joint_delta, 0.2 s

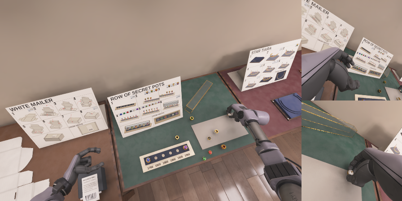R joints 5 41 58 51 -34 -12, 428 -642 23, 0 0 -100, 97 -25 0, 12, tips 15 34 124, 22 61 125, 5 61 125, -11 40 60, -27 38 54. L joints -26 23 134 52 -51 51, 369 171 236, 8 -90 -43, -96 -19 22, 48, tips 15 -15 124, 23 -78 126, 5 -78 126, -11 -40 66, -27 -37 59. Torso joints 581. Base. Head -17 60. Camera 223 -20 877, 47 -15 -87, -30 -96 0

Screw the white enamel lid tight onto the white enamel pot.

R483510529491493528488t501510497i500495498m500496498r500501498l500500498 L500499500500500500501t500500500i500500500m500500500r500500500l500500500
